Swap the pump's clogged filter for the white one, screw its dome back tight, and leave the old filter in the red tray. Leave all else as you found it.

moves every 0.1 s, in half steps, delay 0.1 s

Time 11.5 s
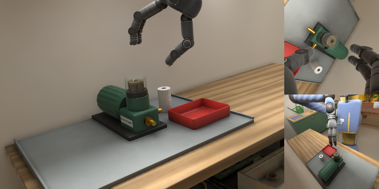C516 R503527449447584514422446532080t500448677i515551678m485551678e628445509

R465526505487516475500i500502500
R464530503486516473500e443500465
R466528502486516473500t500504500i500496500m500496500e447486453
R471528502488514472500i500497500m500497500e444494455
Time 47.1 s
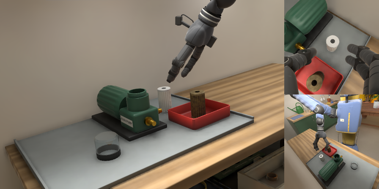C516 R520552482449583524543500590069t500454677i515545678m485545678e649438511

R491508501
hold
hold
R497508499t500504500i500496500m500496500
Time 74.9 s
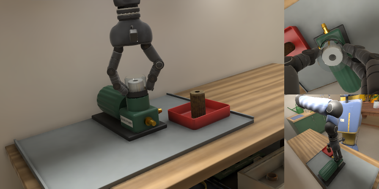C516 R489551452499600500400499501049t500464676i515536678m485535678e591455490

R501496497502544499500
R501494497500514500500
hold
hold
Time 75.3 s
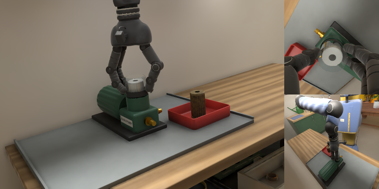C516 R489551452499600500407500537049t500464676i515536678m485535678e591456491

Rt500523493i500481495m500482495e497488488
Rt500507499i500494499m500495499
Rt500499500i500501500m500501500
R502494499502496499500t500498500i500502500m500502500e498490489
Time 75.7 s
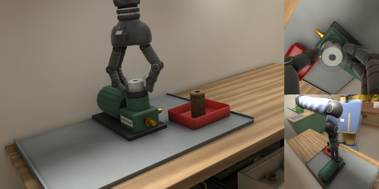C516 R489551452500600500407500537050t500463676i515536678m485536678e591455490

R501494497502482499500t500497500i500503500m500503500e500484486
R500494496500462500500t500496500i500504500m500504500
R501498497500436500500t500494500i500506500m500505500
R501500497500414500500i500504500
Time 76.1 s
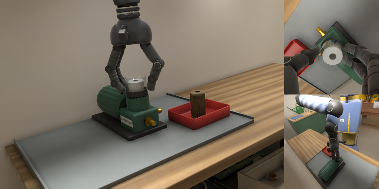C516 R489550452500600500403500523057t500460676i515540679m485539678e592452488

R500498496500404500500e500480481
R500496496500404500500
R500496496500402500500m500501500e502474477
R501498497500400500500
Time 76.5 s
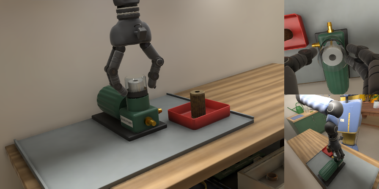C516 R489551452500600500410500456065t500455676i515544679m485543678e593447485

R501498497500398500500
R501498497500400500500e505472474
R501496497501400502500
R501496497501398502500
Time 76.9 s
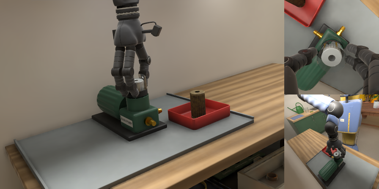C516 R489551452500600499466500406066t500455676i515544679m485543678e595440479

R501498497500400500500e503472467
R501498497500400500500
R500496496500400500500
R499496498500400500500e503472463
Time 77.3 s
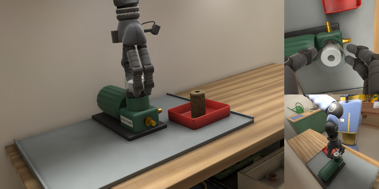C516 R489551452500600500542500409066t500455676i515544679m485543678e597433472

R499498498501398502500
R501498497501398502500
R501496497500400500500
R501498497500400500500e500476455
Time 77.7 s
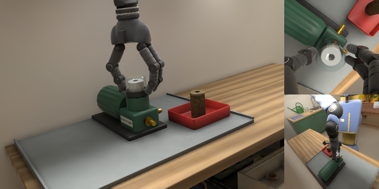C516 R489551452500600500594500465066t500455676i515544679m485543678e598426464

R501498497500398500500
R502496496500400500500
R501496497500402500500
R501498497500400500500
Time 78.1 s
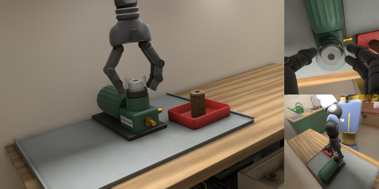C516 R489551451500600500591499540066t500455676i515544679m485543678e599420453

R501498497500402500500
R501498497498406501500e496494479
R501498497498408501500e496500498
R500498500500410500500e494504506
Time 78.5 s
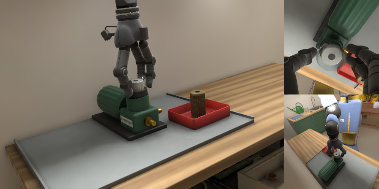C516 R489551451500600500540500592066t500455676i515544679m485543678e599417445

R499496498500426500500e493506504
R500498496500464500500
hold
R501496497500500500500
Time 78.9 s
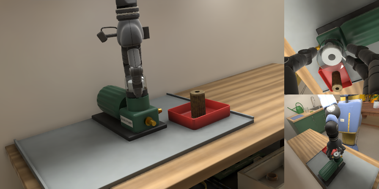C516 R489551451500600500489500599066t500455676i515544679m485543678e599417445

hold
hold
R501500497t500505500i500495499m500495500e493510511
Re493512516
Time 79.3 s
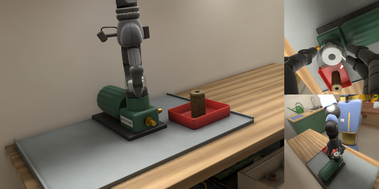C516 R489550451500600500489500599066t500455676i515544679m485543678e599417445

R501500497t500505500i500495500m500495500
Rt500505500i500495500m500495500
Rt500505500i500495500m500495500
R501498497502502499500t500499500i500495500m500495500
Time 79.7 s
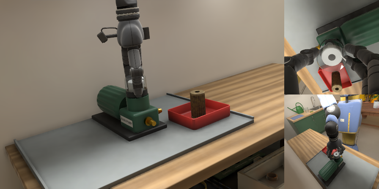C516 R489551451500600500489500599055t500460676i515538678m485538678e599417447

R501498497502516499500t500501500i500499500m500499500e493514523
R501498497500534500500t500509498i500494499m500494499e493526554
R501498497500562500500t500518496i500488497m500488497e492534564
R501498497500586500500t500523494i500483496m500483496
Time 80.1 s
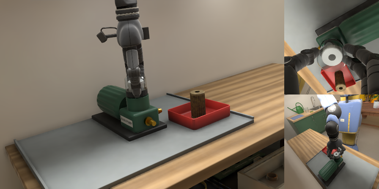C516 R489551451500600500502500600052t500461677i515537678m485536678e599420452

R501498497500590500500
R501496497500586500500t500523494i500483496m500483496
R501496497502586499500e490520522
R502498499502594499500
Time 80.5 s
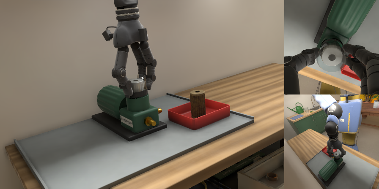C516 R489551451500600499563501578050t500463676i515535678m485534678e598426463

R502498496500602500500t500523493m500484496
R502496499500602500500e490534537
R503496498502602499500
R503496498502602499500
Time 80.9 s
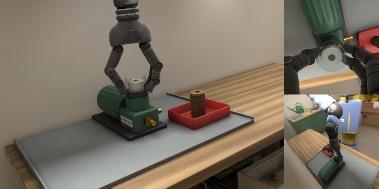C516 R489551451500600499599500514049t500462676i515535678m485534678e597431470

R503496498500602500500e488536533
R503496498500602500500
R503496498500602500500
R503496498500600500500e487536525
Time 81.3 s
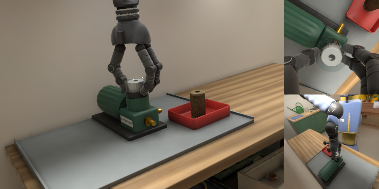C516 R489551452500600500580500440049t500462676i515534678m485534678e595439478

R503496498499598498500
R503496498499596498500
R503496498500596500500e487530517
R505496497502598499500
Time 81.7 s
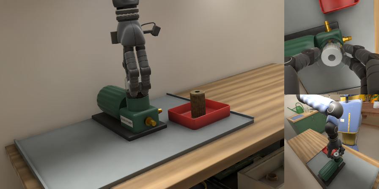C516 R489552452500600499517499401049t500462676i515535678m485534678e594446484

R505496497502598499500
R502496496500596500500e488530515
R502496496500596500500
R502496496500590500500
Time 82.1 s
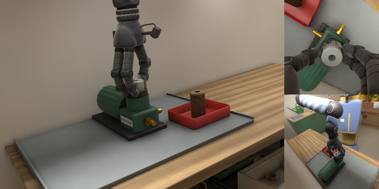C516 R489552452499600500445500416049t500463676i515535678m485535678e592452488

R502496496499564498500e490518506
R501498497500484500500
hold
hold
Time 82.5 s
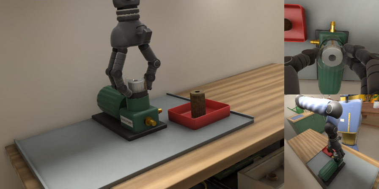C516 R489552452499600500420499440049t500463676i515536678m485535678e591455490

hold
hold
R500498496502534499500
R500498496502570499500e492506495
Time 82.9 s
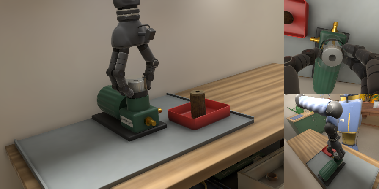C516 R489552452499600500422499438049t500463676i515536678m485535678e591455490

R501498497500560500500e500490488
R501498497500526500500
hold
R501498497500500500500
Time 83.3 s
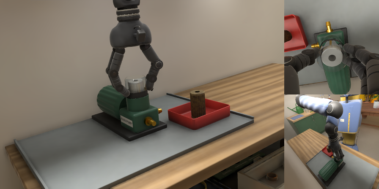C516 R489552452499600500405499468049t500463676i515535678m485535678e592454489

hold
hold
R500498496502526499500
R500498496502566499500
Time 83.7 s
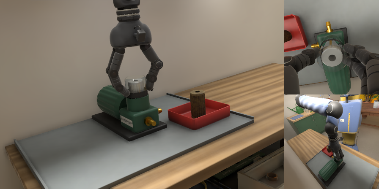C516 R489552452499600500404499470049t500463676i515535678m485535678e592454489

R499498498500566500500e493518507
R499498498500534500500
hold
R499498498500502500500
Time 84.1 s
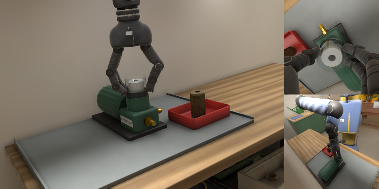C516 R489552452500600500400500506049t500463676i515535678m485535678e591456490

hold
hold
R499498498500520500500e500486488
R499498498500534500500e503470479
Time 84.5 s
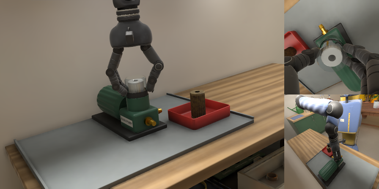C516 R489552452500600500400500508049t500463676i515535678m485534678e591456490

R499498498500524500500
R499498498500510500500
hold
hold
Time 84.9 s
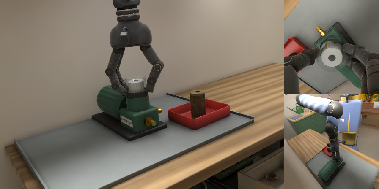C516 R489552452500600500402500521049t500463676i515535678m485535678e592452488

R500496496503500501500t500512497i500492498m500491498e499490491
Rt500499500i500499500m500499500e500484486
R500496496500502500500t500499500i500501500m500501500
Rt500498500i500503500m500503500
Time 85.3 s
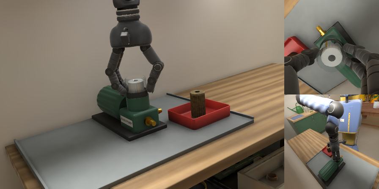C516 R489552452500600501402499520052t500461676i515536678m485535678e592450486

Rt500497500i500504500m500504500
R501494497500500500500t500493500i500509500m500509500
R501484497t500484500i500516500m500516500e502480485
R502470496501498502500i500515500m500516500e513456471
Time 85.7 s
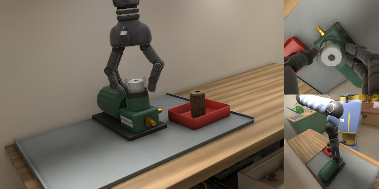C516 R489551452500600500402500521064t500455676i515542678m485542678e592450486

R506452494505496509500e529444475
R511444495508492514500e545450493
R521446496510486520500i500502500
R531456493512482523500
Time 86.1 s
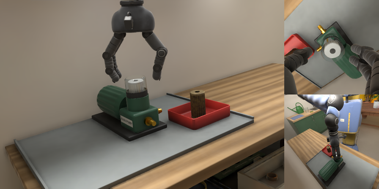C516 R491540451490599505402489514089t500443676i515555678m485555678e603436483

R540468489513482525500
R547480485513482525500
R549486484513480525500e568498550
R550486486513480525500e567502548
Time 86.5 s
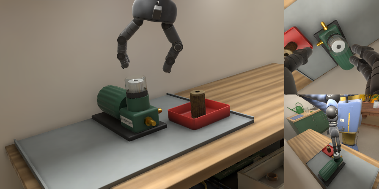C516 R499535449472595512404472500089t500443676i515555678m485555678e615432489

R550486486513480525500
R550488486512482523500
R545490486511482521500
R539490487510484520500
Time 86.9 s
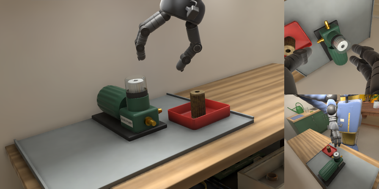C516 R509533447453587515412456483089t500443676i515555678m485555678e630432498

R534490491509486515500
R528492492507490512500e538502516
R521494492505492509500e529502513
R513496494504494507500e520504513
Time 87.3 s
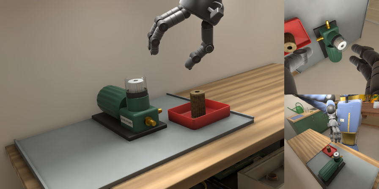C516 R516531445442580516420447472089t500443676i515555678m485555678e640431502

R507496496
hold
hold
hold
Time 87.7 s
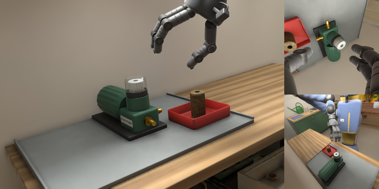C516 R517531445440578516422446470089t500443676i515555678m485555678e642431503

R501498497
hold
hold
hold
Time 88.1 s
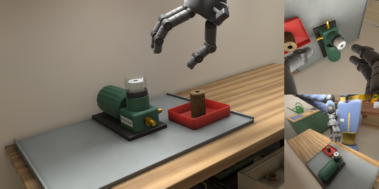C516 R517531445440578515422446470089t500443676i515555678m485555678e642431503

hold
hold
hold
hold
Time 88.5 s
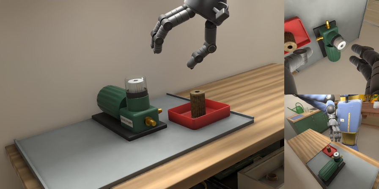C516 R517531445440578515422446470089t500443676i515555678m485555678e642431503

done
